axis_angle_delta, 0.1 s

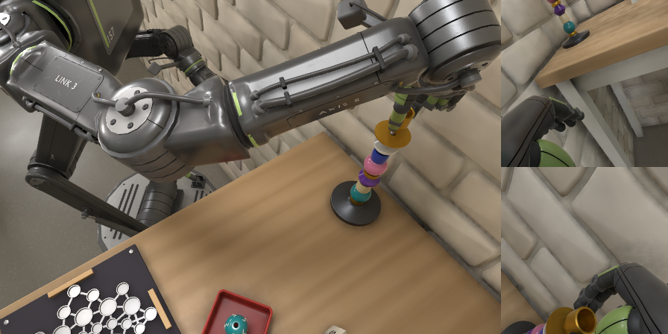R 620 -238 1173, -1 -1 -100, 54 84 -2, 23, tips 16 28 124, 23 67 125, 6 66 125, -10 43 56, -22 42 51. L 289 -7 862, 16 -28 -95, -87 41 -27, 96, tips 15 12 123, 21 -106 124, 4 -106 125, -13 -107 122, -28 -104 102. Base. Camera 434 -613 1553, -6 56 -83, 99 11 1

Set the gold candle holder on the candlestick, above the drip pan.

right position: 0.0 0.0 -0.3; rotation: 0.62 -0.68 -0.39 0.1; gripper: 0.8; thumb: 0.0 1.0 -0.3; index: -0.1 -0.5 -0.1; middle: 0.0 -0.4 -0.1; ring: 0.0 -0.1 0.0; little: 0.1 -0.1 0.1
left position: 0.0 0.0 0.0; rotation: -0.07 -1.00 0.01 0.1
base: 0.0 0.0 0.0
